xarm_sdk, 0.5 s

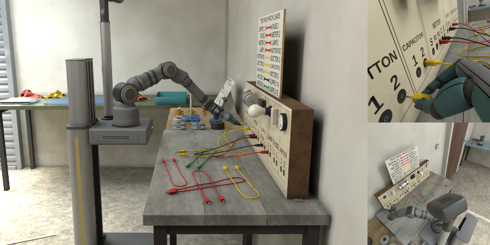R 645 136 78, 84 0 -54, -1 -100 0, 0, tips 14 32 104, 13 49 105, 5 34 54. Base. Camera 367 -1823 499, -1 98 -21, 100 1 0
arm.set_servo_cartesian([644.7, 135.8, 78.1, -179.9, -57.2, -0.4])
arm.set_gripper_position(0)
arm.move_thumb(14.1, 31.6, 104.0)
arm.move_index(13.3, 49.4, 105.1)
arm.move_middle(4.7, 34.0, 53.8)
base.move(0.0, 0.0, 0.0)

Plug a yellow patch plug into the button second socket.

arm.set_servo_cartesian([660.1, 136.4, 79.0, -179.9, -57.2, -0.4])
arm.move_thumb(17.2, 60.4, 88.0)
arm.move_index(19.4, 20.0, 88.9)
arm.move_middle(4.6, 33.9, 53.9)
base.move(0.0, 0.1, 0.0)
